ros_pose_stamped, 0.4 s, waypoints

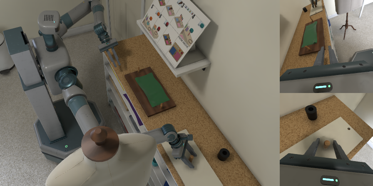R 516 -884 34, 42 -45 -79, -72 -69 0, 60. L 416 -107 89, 11 -77 -63, -98 2 -21, 18. Base. Camera -31 -1242 1357, 30 53 -79, 89 -45 3
right_pose: {position: {x: 0.5156, y: -0.8843, z: 0.0339}, orientation: {x: 0.870, y: -0.370, z: 0.299, w: 0.130}}
right_gripper: {position: 0.0597}
left_pose: {position: {x: 0.4164, y: -0.1074, z: 0.0888}, orientation: {x: 0.599, y: -0.676, z: 0.360, w: 0.234}}
left_gripper: {position: 0.0179}
base: {forward: 0.0000, left: 0.0000, turn_left: 0.000}

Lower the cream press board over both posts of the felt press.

right_pose: {position: {x: 0.5158, y: -0.8848, z: 0.0326}, orientation: {x: 0.870, y: -0.370, z: 0.300, w: 0.130}}
right_gripper: {position: 0.0197}
left_pose: {position: {x: 0.4162, y: -0.1074, z: 0.0888}, orientation: {x: 0.598, y: -0.676, z: 0.361, w: 0.235}}
